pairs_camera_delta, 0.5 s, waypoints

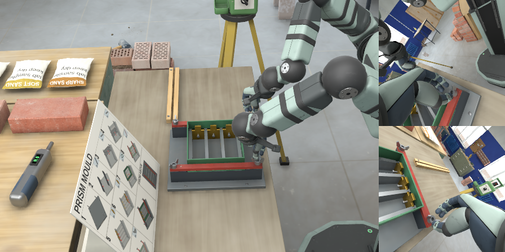R 196 -47 1576, 5 78 63, -40 -56 73, 15, tips 11 25 104, 19 52 105, 6 53 105, -8 35 48. L 195 82 1417, 3 78 63, -38 59 -71, 14, tips 14 -27 104, 21 -53 106, 5 -53 104, -8 -34 48. Base. Camera 1065, -5 -78 -63

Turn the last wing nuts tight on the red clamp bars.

R: position x=-1 y=-3 z=-2 rotation rx=-2.9 ry=-43.2 rz=-35.3 grip=+6 thumb thumb_x=+1 thumb_y=-3 thumb_z=+1 index index_x=+0 index_y=+4 index_z=+1 middle middle_x=+0 middle_y=+3 middle_z=-1 ring ring_x=+0 ring_y=-1 ring_z=+7 | L: position x=-1 y=-3 z=-3 rotation rx=-2.1 ry=-43.5 rz=-36.1 grip=+8 thumb thumb_x=-1 thumb_y=+4 thumb_z=+0 index index_x=-1 index_y=-4 index_z=-1 middle middle_x=+1 middle_y=-3 middle_z=+1 ring ring_x=+0 ring_y=+0 ring_z=+7 | base forward=+0 left=+0 turn_left=+0.0
